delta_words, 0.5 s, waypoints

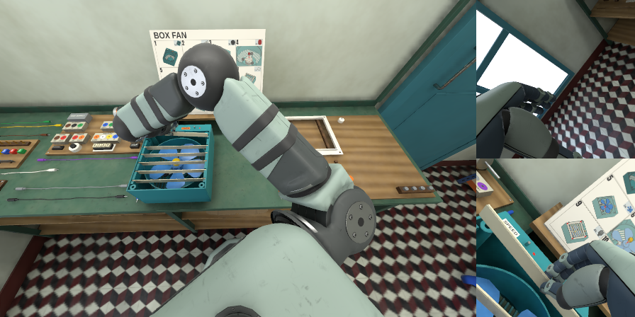R -255 474 422, -1 99 12, -4 -12 99, 0, tips 13 36 103, 20 45 105, 5 44 105, -8 36 47. L -524 471 -349, 0 100 0, 100 0 -4, 81, tips 13 10 103, 18 -89 104, 3 -89 105, -11 -90 102. Base. Head -37 57. Camera 639, 0 84 54, 100 0 0

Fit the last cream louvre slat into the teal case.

R left 2 down 8 near 2 tipaway 3 ccw 4 tipleft 2 open 1t506541467i494474483m497475481r500500500 L right 0 tipaway 0 B500500500
